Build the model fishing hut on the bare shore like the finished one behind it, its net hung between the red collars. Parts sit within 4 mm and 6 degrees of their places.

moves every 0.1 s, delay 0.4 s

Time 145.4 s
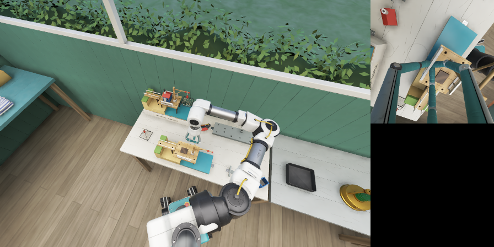C560 R506728345501600499468500405002t500489699i505503698m494503698e592665332

hold
R499499499
hold
R499499499
R500501498503499500500
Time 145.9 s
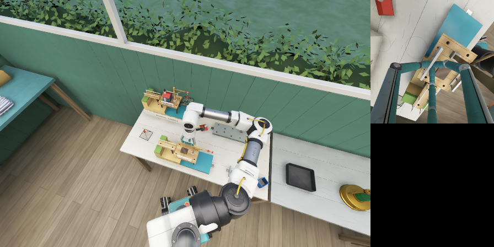C560 R502732345500600500468500405002t500489699i505503698m494503698e590666334

R501503497506498501500
R501505496506498501500
R501506496505499501500
R500507497503499501500
R500507499
R499506499501500500500
hold
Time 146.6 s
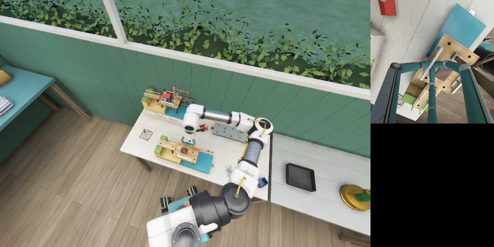C560 R502733345499600505470504405002t500489699i505503698m494503698e591666333

hold
hold
hold
Rt501511497i496493498m502494499
Rt500504499i499498499m501498499
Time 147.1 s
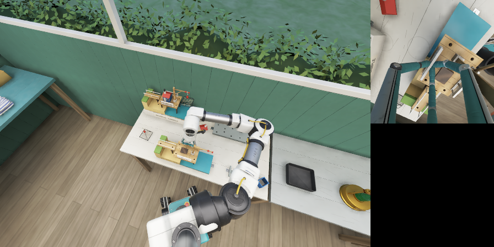C560 R502736345498600507470506405002t500489699i505503698m494503698e591667333

Rt500499500i501500500m499500500
Rt500499500i501500500m499500500
Rt500498500i502500500m498500500
Rt500498500i502501500m497501500
Rt500495499i507503500m494503500
Rt500495500i508504501m493504501
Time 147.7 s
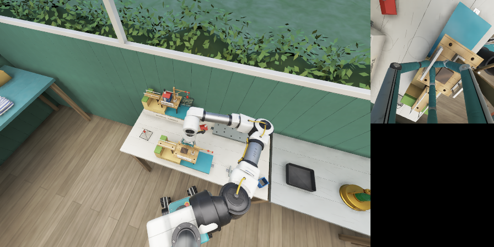C560 R502736345498600507470506405005t500487700i506504698m494504698e591667333

Rt500497500
Rm497502501
hold
Ri501501500m499501500
hold
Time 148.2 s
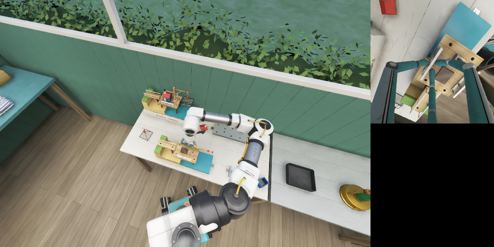C560 R502736345498600507470506405021t500481700i514508699m486508699e591667333

hold
R499491500t500495500i505503500m495503500
R500483502500499500500t500489500i510505500m490506500
R506475505500496500500t500485500i513508500m487508500
R517471507500492499500t500484500i515508500m486508500
R534475510500487499500t500486500i513508500m487507500
R548481511500481499500
R558489513500478498500i504502500
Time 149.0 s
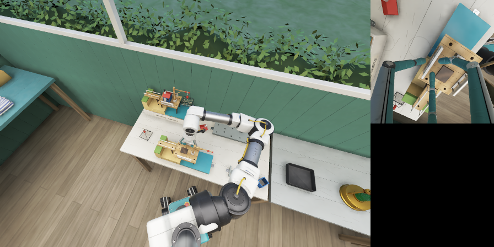C560 R503732345498600507471506405046t500470700i525515699m475515699e592666333

R562493513500476498500
R563497513500475498500
R564499513500475498500
R564500513500474498500
R563501513500475498500
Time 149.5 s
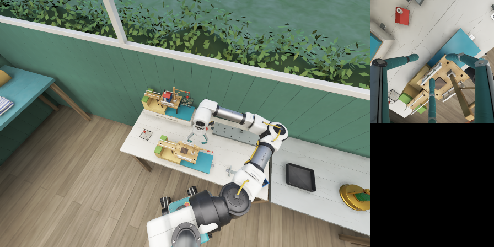C560 R521725350498600507495506400075t500456700i538522699m462522699e606661321

R562501510500475498500
R560502508500475498500
R559502503500475498500
R557502500500474498500
R555501495500474498500
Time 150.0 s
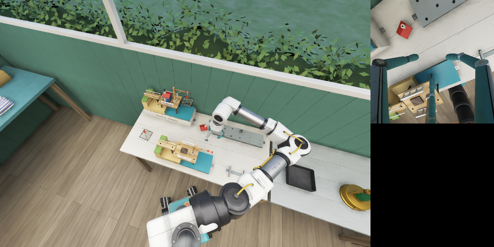C560 R546726356498600505529506404075t500456700i538522699m462522699e621659303

R553501492500475498500
R551501487500475498500
R549502483500475498500e514492457
R547502479499475499500
R545501476499475499500
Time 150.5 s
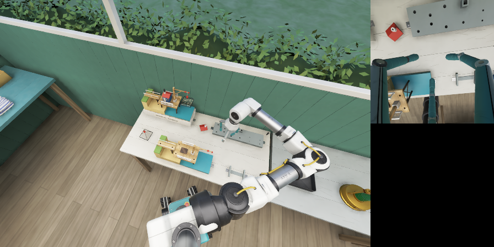C560 R569727356499600505560504420075t500456700i538522699m462522699e629655287

R543501471499475499500
R541501467500474499500
R538502462500474499500e505492448
R536502458500475499500
R534502454499475499500
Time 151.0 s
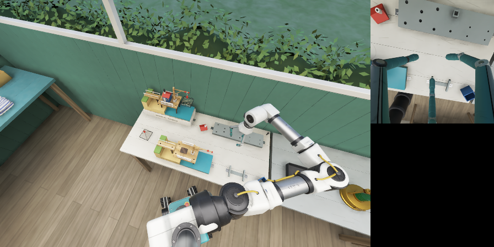C559 R587728348499600503583502445075t500456700i538522699m462522699e633651269

R533501451499475499500
R531501447499475499500e494490439
R530502443499475499500e490491436
R528504441499475500500e487494434
R528507440499475500500e483495436
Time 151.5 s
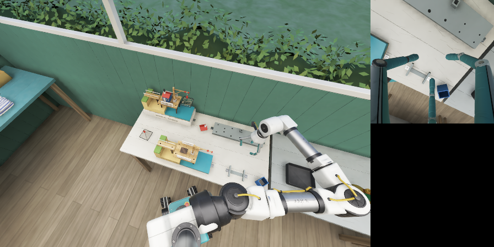C559 R602730332500600503597501477075t500456700i538522699m462522699e634647248

R527511440499475500500e480496437
R527517441499475499500e478498440
R526525442499475499500e477503445
R525535446499476499500e479507454
R521546454499480500500e484512466
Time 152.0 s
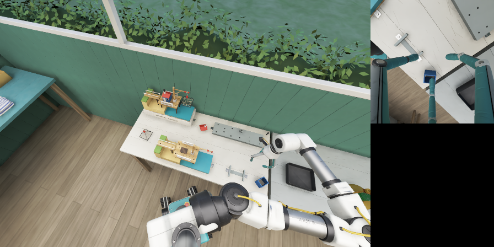C559 R614732310500600502599500511075t500456700i538522699m462522699e629644222

R516552465499485500500e492506483
R510548478499490500500e500497499
R505538488e506489512
R501523495e506489512
hold
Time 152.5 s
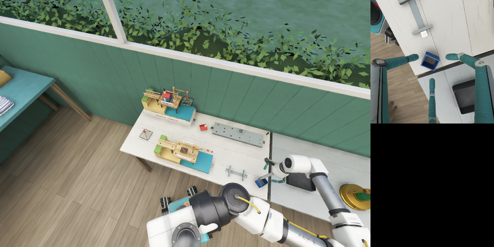C559 R624746290500600501592500540075t500456700i538522699m462522699e621646204

hold
hold
hold
hold
hold
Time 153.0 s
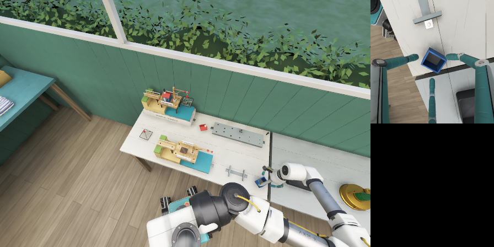C559 R625756286500600500590500544075t500456700i538522699m462522699e622642207

R499499501
R498499503
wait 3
R499499500
hold
hold
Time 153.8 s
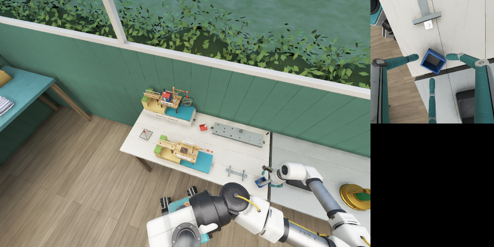C559 R625756287500600500590500544075t500456700i538522699m462522699e622642207

R499505501e504496507
R499511501e507492515
R499517501e508494516
R499518500
R499513500
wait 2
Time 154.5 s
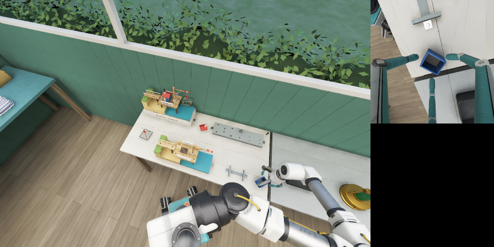C559 R625760287500600500590500544075t500456700i538522699m462522699e623640211

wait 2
Rt500506500i495497500m505497500
Rt500511500i490495500m510495500
Rt500512500i490494500m510494500
Rt500504499i495497499m505497499
Rt500507498i491495498m509495498
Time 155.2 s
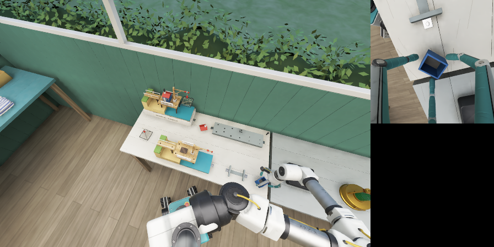C559 R625763287500600500590500544074t500456700i538522699m462522699e624641212

Rt500511497i486492496m514492496
Ri486493497m514493497
Rt500508499
Rm514493497
hold
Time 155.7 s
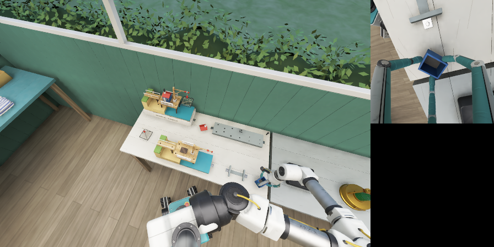C559 R625763287500600500590500544051t500469699i529516699m471516699e624641212

hold
R499490501
R499480501
R498461501
R497445501e488480484
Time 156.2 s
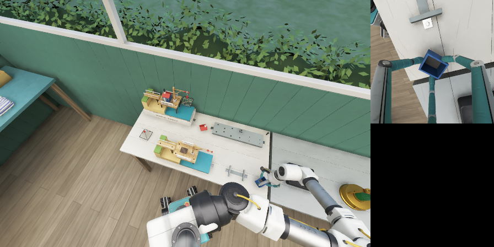C559 R625763287500600500590500544050t500470699i528516699m472515699e624641212

R495432503501501500500e485478483
R492426505e484476483
R487425509500502500500i486495497m514494497e487475491
R482426514500503500500e491476498
R475430519499505500500e496477507
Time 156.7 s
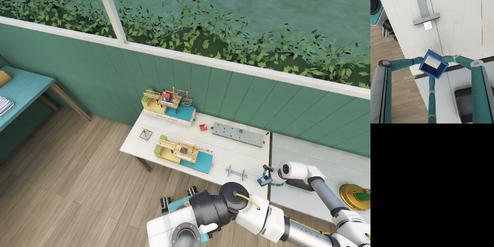C559 R625748287500600500590500544050t500470699i528516699m472515699e620634208

R469434524500506500500
R461441530500507500500e508489522
R455448535500508501500e520509531
R450457539500509501500e528520543
R447464542500510501500i486494497m515495497e528514555
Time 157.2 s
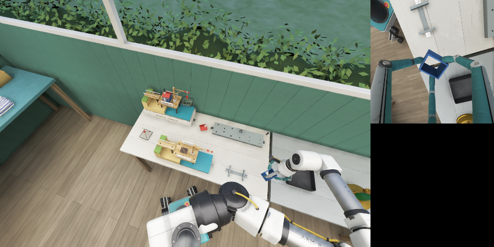C559 R618720293500600501592499539050t500471699i528516699m472516699e616624206

R444473544500511500500e525503565
R441480546500511500500
R439488547500511500500
R438493547500511500500
R438496547500512501500
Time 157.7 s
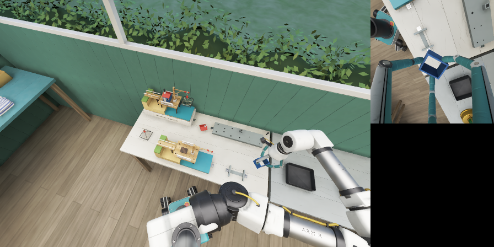C559 R600703308500600501596500528050t500471699i528516699m472516699e625626223

R438498547500512501500
R441499544500511501500
R444500540500510501500t500506499i485495497
R448499537501510500500
R450499533501509500500e474590592
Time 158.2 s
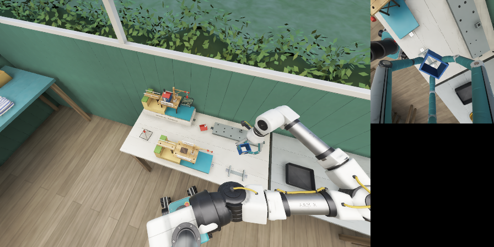C559 R576700327501600500599499513050t500471699i528516699m472516699e631629258

R451499531500509500500e465580583
R449498530500509500500e458551573
R447497529500509500500e459523561
R443497528501509499500e459506555
R438498527501510499500e458497551
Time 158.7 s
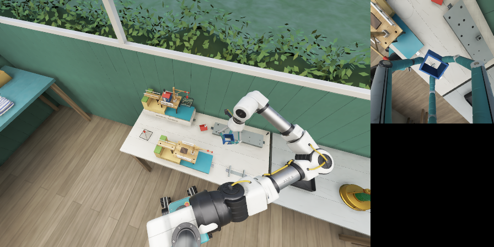C560 R556700342500600500600500499050t500471699i528517699m472516699e624659296

R432499524501511499500m516494497e454490550
R427498518501511500500e454482545
R426498507501511500500e454475540
R428498490501510500500e460470532
R433500473501509500500e465467525
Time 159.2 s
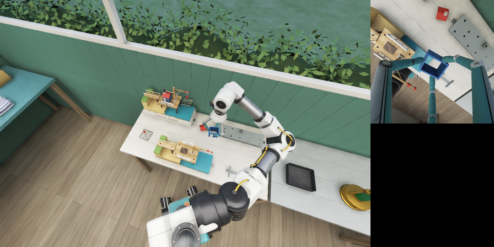C560 R534700353500600500599500485050t500471699i528517699m472517699e606665320

R440505459501507501500e471467518
R448515452500505501500e473479515
R457531453500504501500e478495512
R466546460499503501500t500505499i484495497m516494496
R476558471
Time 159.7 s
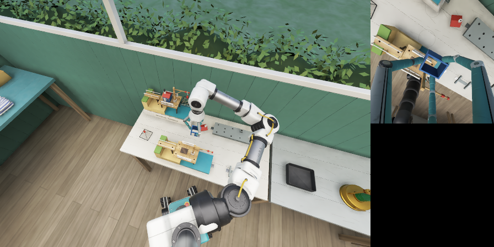C560 R507700350501600501596499473050t500471699i528517699m472516699e589653334

R485561481499502501500
R492552489
R496538494
R498521497
hold
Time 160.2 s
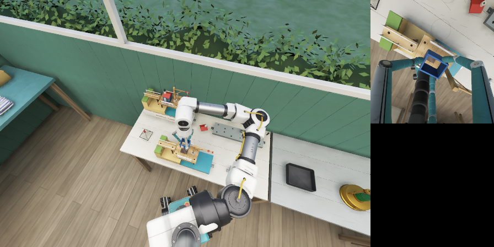C560 R494718336501600500595500469050t500471699i528517699m472516699e581656339

hold
hold
hold
hold
hold
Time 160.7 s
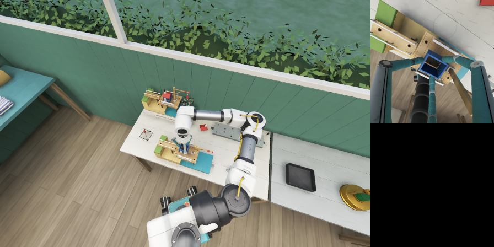C560 R493728335500600500595500468050t500471699i528517699m472516699e581661339

R500499498
R500498497t500504499i483495496m517495496
hold
Ri484495496
R499499498m516495496
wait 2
Ri484496496
R499501499500500499500
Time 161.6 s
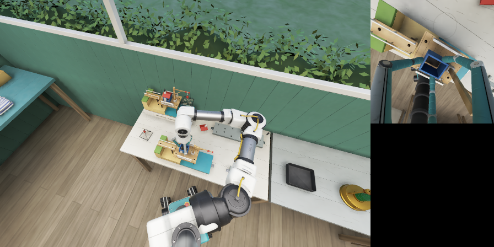C560 R493728335500600500595500468050t500471699i528517699m472517699e581661339

R499504500500500498500
R500506500
R500506499m516496496
R500506499
R499505499
R499504499m517495496
hold
Rm516496496
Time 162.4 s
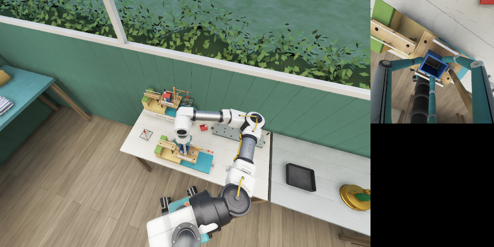C560 R494730335501600500595498468050t500471699i528517699m472517699e580662339

Rt500503500
hold
hold
Rt500502499i492498498m508498498
Rt500500499i500500501m500500501
Rt500499500i501500500m499500500
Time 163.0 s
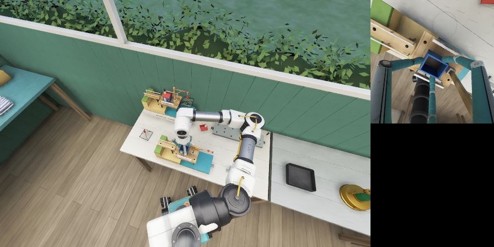C560 R493731335501600500595499468052t500470698i529517699m471517700e580663339

Rt500498500i501501500m499501500
Rt500497500i501501499m499501499
Rt500497500i502502500m498502500
Rt500493500i505503500m495503500
Rt500493501
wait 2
R499496498
R499491498
